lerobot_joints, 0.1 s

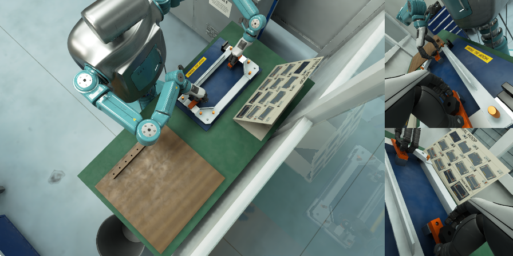R joints 90 10 -102 117 39 -84 95, 405 50 76, 1 -1 -100, 95 30 0, 43, tips 15 18 124, 21 75 125, 4 75 125. L joints 90 69 -96 86 125 -71 -87, 449 355 78, 0 1 -100, 7 100 1, 43, tips 16 -18 124, 22 -76 125, 4 -75 125. Torso joints 285. Base. Camera 618 -323 1201, -12 19 -97, 83 56 0
{"right_j1.pos": 90.4, "right_j2.pos": 9.9, "right_j3.pos": -101.9, "right_j4.pos": 116.9, "right_j5.pos": 39.5, "right_j6.pos": -84.5, "right_j7.pos": 95.4, "right_grip.pos": 45, "right_thumb_x.pos": 15.0, "right_thumb_y.pos": 17.7, "right_thumb_z.pos": 124.2, "right_index_x.pos": 21.0, "right_index_y.pos": 75.4, "right_index_z.pos": 124.9, "right_middle_x.pos": 3.8, "right_middle_y.pos": 75.5, "right_middle_z.pos": 125.0, "left_j1.pos": 90.3, "left_j2.pos": 68.8, "left_j3.pos": -96.3, "left_j4.pos": 86.3, "left_j5.pos": 125.4, "left_j6.pos": -70.9, "left_j7.pos": -86.9, "left_grip.pos": 45, "left_thumb_x.pos": 15.5, "left_thumb_y.pos": -17.5, "left_thumb_z.pos": 124.1, "left_index_x.pos": 21.6, "left_index_y.pos": -75.7, "left_index_z.pos": 125.0, "left_middle_x.pos": 3.8, "left_middle_y.pos": -75.4, "left_middle_z.pos": 125.2, "t1.pos": 285.1, "forward.pos": 0.0, "left.pos": 0.0, "turn_left.pos": 0.0}

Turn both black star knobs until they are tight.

{"right_j1.pos": 94.4, "right_j2.pos": 17.9, "right_j3.pos": -105.0, "right_j4.pos": 117.3, "right_j5.pos": 44.2, "right_j6.pos": -60.0, "right_j7.pos": 69.3, "right_grip.pos": 44, "right_thumb_x.pos": 15.1, "right_thumb_y.pos": 17.8, "right_thumb_z.pos": 124.3, "right_index_x.pos": 21.0, "right_index_y.pos": 75.5, "right_index_z.pos": 124.9, "right_middle_x.pos": 3.8, "right_middle_y.pos": 74.9, "right_middle_z.pos": 124.9, "left_j1.pos": 92.0, "left_j2.pos": 77.5, "left_j3.pos": -99.7, "left_j4.pos": 98.7, "left_j5.pos": 119.1, "left_j6.pos": -52.0, "left_j7.pos": -60.8, "left_grip.pos": 45, "left_thumb_x.pos": 15.7, "left_thumb_y.pos": -17.0, "left_thumb_z.pos": 124.1, "left_index_x.pos": 21.5, "left_index_y.pos": -75.4, "left_index_z.pos": 125.0, "left_middle_x.pos": 3.5, "left_middle_y.pos": -75.2, "left_middle_z.pos": 125.2, "t1.pos": 285.5, "forward.pos": 0.0, "left.pos": 0.0, "turn_left.pos": 0.0}
